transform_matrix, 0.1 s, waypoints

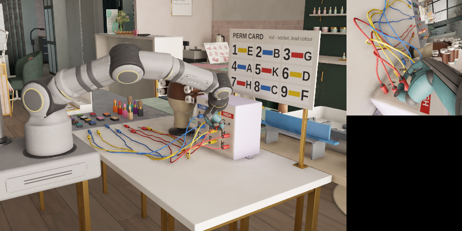R 608 -106 117, 47 -5 -88, 1 100 -4, 4, tips 15 27 90, 16 48 91, 6 38 53. Base. Camera -204 -1055 486, 53 81 -25, 83 -55 0
matrix: -0.882 0.012 0.471 0.608 -0.011 0.999 -0.045 -0.106 -0.471 -0.045 -0.881 0.117; gripper: 0.004; thumb: 0.015 0.027 0.090; index: 0.016 0.048 0.091; middle: 0.006 0.038 0.053
base: 0.000 0.000 0.000

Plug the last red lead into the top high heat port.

matrix: -0.884 0.011 0.467 0.619 -0.009 0.999 -0.041 -0.105 -0.468 -0.040 -0.883 0.118; gripper: 0.000; thumb: 0.016 0.030 0.089; index: 0.016 0.044 0.089; middle: 0.006 0.038 0.052
base: 0.000 -0.001 0.000
